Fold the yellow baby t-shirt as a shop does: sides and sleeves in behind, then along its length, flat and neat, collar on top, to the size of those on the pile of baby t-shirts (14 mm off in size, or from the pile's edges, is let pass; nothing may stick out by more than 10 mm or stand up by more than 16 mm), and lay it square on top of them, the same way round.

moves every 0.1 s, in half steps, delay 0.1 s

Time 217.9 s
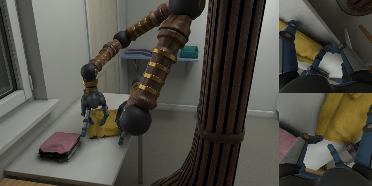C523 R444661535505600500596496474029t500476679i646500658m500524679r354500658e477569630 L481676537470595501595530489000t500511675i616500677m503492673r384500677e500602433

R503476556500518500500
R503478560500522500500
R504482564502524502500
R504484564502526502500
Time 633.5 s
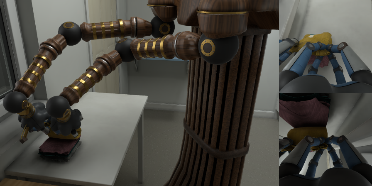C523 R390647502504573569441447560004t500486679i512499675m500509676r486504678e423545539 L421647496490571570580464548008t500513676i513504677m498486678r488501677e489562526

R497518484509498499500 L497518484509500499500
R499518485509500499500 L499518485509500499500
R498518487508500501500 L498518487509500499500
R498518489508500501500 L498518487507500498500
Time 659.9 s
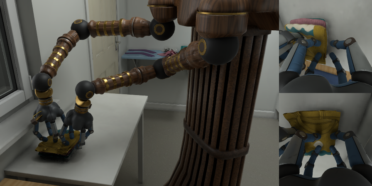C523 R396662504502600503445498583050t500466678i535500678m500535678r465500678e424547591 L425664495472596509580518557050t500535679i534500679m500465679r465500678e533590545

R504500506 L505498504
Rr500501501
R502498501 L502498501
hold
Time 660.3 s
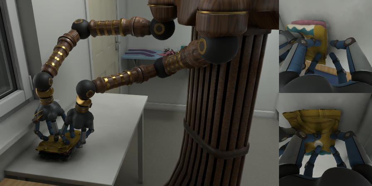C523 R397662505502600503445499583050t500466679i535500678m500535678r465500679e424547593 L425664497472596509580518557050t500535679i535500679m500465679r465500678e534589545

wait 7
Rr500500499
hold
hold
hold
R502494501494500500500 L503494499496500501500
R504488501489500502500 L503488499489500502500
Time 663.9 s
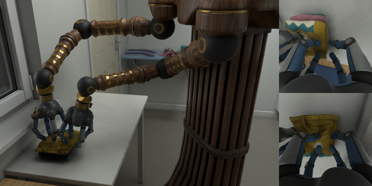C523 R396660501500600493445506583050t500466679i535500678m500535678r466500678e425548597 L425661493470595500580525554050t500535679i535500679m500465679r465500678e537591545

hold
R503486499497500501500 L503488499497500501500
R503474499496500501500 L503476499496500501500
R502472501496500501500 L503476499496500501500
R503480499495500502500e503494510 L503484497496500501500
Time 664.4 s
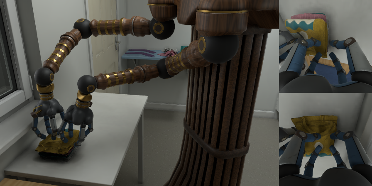C523 R396657501500600492445507583050t500466679i535500678m500535678r466500678e426547599 L425659493470595498580526554050t500535679i535500679m500465679r465500678e537590545

R501490492493500502500e503500510 L501492492491500501500
R499496485489500502500e504510512 L500496487489500502500
R499502478486500504500 L498500480487500502500
R497502472488500504500 L498500474487500502500
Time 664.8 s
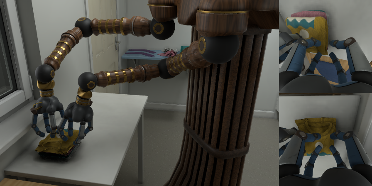C523 R396655499499599486445511582050t500466679i535500678m500535678r466500678e427546601 L424657491469595492580530552050t500535679i534500679m500465679r465500678e539591545

R495502465488500504500 L498502468489500502500
R493502459488500504500 L498504463489500502500
R494504458486500504500 L498504463487498502500e495516490
R497506461486500504500 L497504467486498504500e497514490
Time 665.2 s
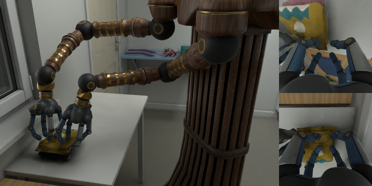C523 R394655492496597477444517581050t500466679i535500678m500535678r466500678e427551601 L423657484468593484579536549050t500535679i534500679m500465679r465500678e539596543

R496504469488500504500 L499504472486500504500
R497506473488500504500 L500506477487500502500
R499508478488500504500e504520506 L500508481489500502500
R500514483489500502500 L501514484490500503500
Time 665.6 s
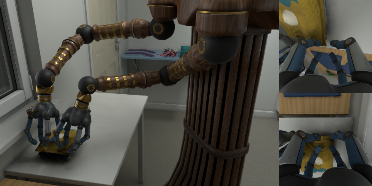C523 R392657484494594468444523579050t500466679i535500678m500535678r466500678e427556601 L422659478467591474579542545050t500535679i534500679m500465679r465500678e540599541

R498520487489500502500 L503520486489500502500
R498524489489502502500 L501524490489500502500
R501524492489502502500 L501524492490500503500
R502522494490500503500 L502522494490500503500
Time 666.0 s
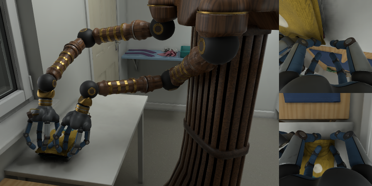C523 R391661481492591460444529577050t500466679i535500678m500535678r466500678e429562602 L422663475465588467578547542050t500535679i534500679m500465679r465500678e543605539

R503520497m500500501r500500501 L503518499
R502518501497500501500e504512501 L504516501i501500500
R503514503r499500501 L504514501
R503510503 L503510503
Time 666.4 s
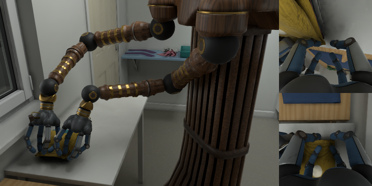C523 R391666480491589456443532576049t500466679i535500678m500534679r466500679e430567604 L422667474464586463577550540050t500535679i534499678m500465679r465500678e545608537

R503506503 L502504505i501501501
R504504506m499502501 L502502505
R504502506r498502501 L502500505i502502501
R504500506 L503500503
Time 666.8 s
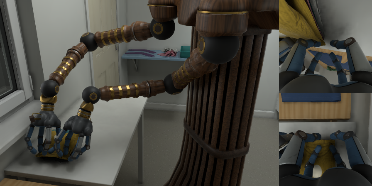C523 R392667481491589455443532576048t500466679i535500678m501533679r466499679e431567604 L422669475464586463577550540050t500535679i534499678m500465679r465500678e546608537

R502500505m498503501r497502501 L502500505i503503501
R502502505 L504500506
R504502508 L504498506
R506500508m498503501 L502500505
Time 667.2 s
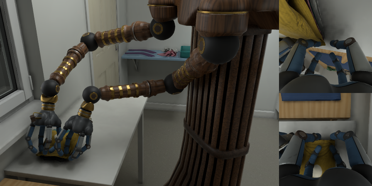C523 R392667483491589455443532576048t500466679i535500678m500533679r466499679e431567605 L423669477464586463577550540050t500535679i534499678m500465679r465500678e547608537

R504500508m498504501 L502500507
R504502508r497502500 L504500508i503503501
R504502508r497503500 L504500508i504503502
R504502508 L504500508i504504502
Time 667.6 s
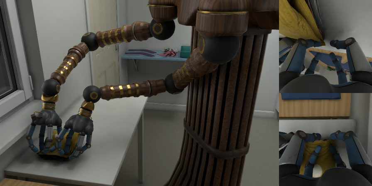C523 R392667484491589455443532576048t500466679i535500678m500534678r466499679e432567607 L423668478464586463577550540050t500535679i534499678m500465679r465500678e547608537

R503502510r497503501 L502500507
R505502510m498505502 L502500507
Rr497502502 L502500505
hold
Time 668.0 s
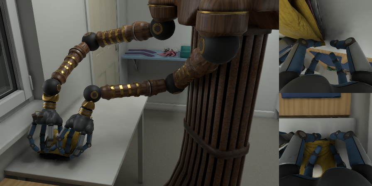C523 R392667486491589455443532576048t500466679i535500678m500534678r466500678e433567609 L423668480464586463577550540050t500535679i534500679m500465679r465500678e548608538

hold
Rm498505502
Li505504501
hold
Rm498505502
hold
Rr496502501 Li505503502
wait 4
Rm498506501
hold
hold
Rm498505502
hold
Rr497501501
R502500501m498504502
R502492501 L503492499
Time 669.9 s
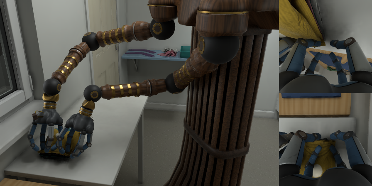C523 R392667486491589455443532576050t500466679i535500678m500536679r465500679e433567609 L423668480464586463577550540050t500535679i535500679m500465679r465500678e548608538

R504484501e497488501 L503482499i504503502
R504476501e497482501 L503474499e490484509
R504470499m499502501r498501501 L503470499
R503464499r500500501 L503464499i502501501
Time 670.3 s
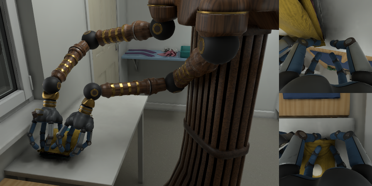C523 R392664486491589455443532576052t500466679i535500678m499537680r463501679e432565609 L423665480464586463577550540050t500535679i537502680m500465679r465500678e548606539

R503458499m500498499r502499499 L503460499i499499500
R503456499m501497499e497474503 L503458499i497498498
R503460499503500499500m501497499r502499499 L503460499i497497498
R501466496511500499500 L501464496511500498500
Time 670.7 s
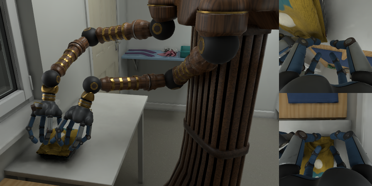C523 R392656487491589455443532576051t500466679i535500678m499537680r464500679e432560611 L423657480464586463577550540050t500535679i537502680m500465679r465500678e547603541

R502472494522500499500 L499470496521500495500
R501474492527500497500 L500474494525500494500
R498476493528500497500 L500476494527500495500
R500478494528500497500e475452432 L500476494527500495500e442450508
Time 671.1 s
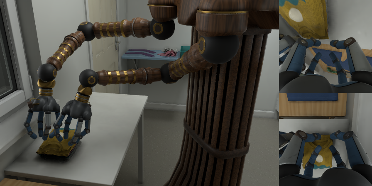C523 R392650486492594467444523579050t500466679i535500678m500535679r465500679e428551603 L423651480467591474579542545050t500535679i535500679m500465679r465500678e540595544

R500478494528500497500 L500476494527500495500e439450504
R496478492528500497500 L498476493527500495500e437454497
R496480492528500497500 L497478490525500494500e437456493
R497484490526500498500 L497482490525500494500
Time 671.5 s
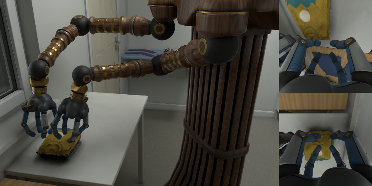C523 R391645486494599488444507583050t500466679i535500678m500535679r465500679e423541589 L422646480470595493580529553050t500535679i535500679m500465679r465500678e528585545

R497486490526500498500 L496486492527500495500
R494488492528500497500 L496488492527500495500
R495490490528502497500 L496490492527500495500
R495492490528502499500 L497492490527500495500
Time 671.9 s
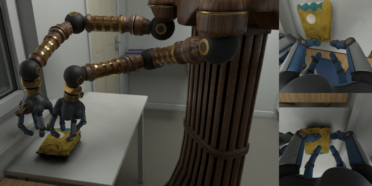C523 R390643485496600508444492583050t500466679i535500678m500535679r465500679e421537573 L421643479474596512581514557050t500535679i535500679m500465679r465500678e515576542

R495496490526500498500 L497494490525500496500
R498496495517500500500 L498496493516500497500
R501498498506500500500
Re501498492 L504498501
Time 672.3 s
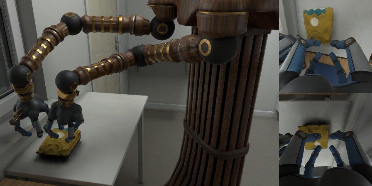C523 R388642484498597525445478580050t500466679i535500678m500535679r465500679e420536559 L420642477478593528581502558050t500535679i535500679m500465679r465500678e505571537

hold
hold
hold
hold
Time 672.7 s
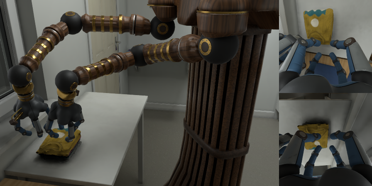C523 R388641484498597525444478580050t500466679i535500678m500535679r465500679e421535559 L420642478478593529581502558050t500535679i535500679m500465679r465500678e505571537

hold
R503498499 L501498496
hold
hold
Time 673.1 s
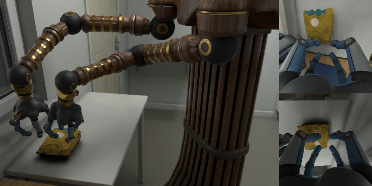C523 R388642484498597525444478580050t500466679i535500678m500535679r465500679e421535559 L420642477478593529581502558050t500535679i535500679m500465679r465500678e504571536

hold
R505512479 L504514482
R505524461499500497500 L504528465
R503530454499500496500 L502534458
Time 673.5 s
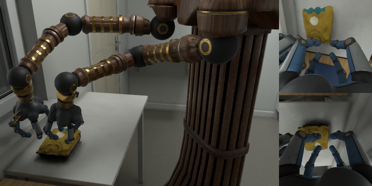C523 R389644481498597525444478580050t500466679i535500678m500535679r465500679e421537557 L420644475478593528581502558050t500535679i535500679m500465679r465500678e504572536

R502528456 L502534463
R504528463499502497500 L503532467e480516478
R504526470499502497500e507526462 L503530472
R505528474499500497500 L503530478
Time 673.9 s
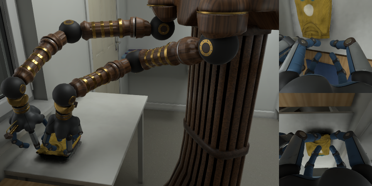C523 R389650473502597525445480581050t500466679i535500678m500535679r465500679e421544548 L420651467478593529581502558050t500535679i535500679m500465679r465500678e500577531

R503528478499500497500 L505530480
R503528484499502497500 L503530486
R501528490499500497500 L503530492
R502528494 L503530497
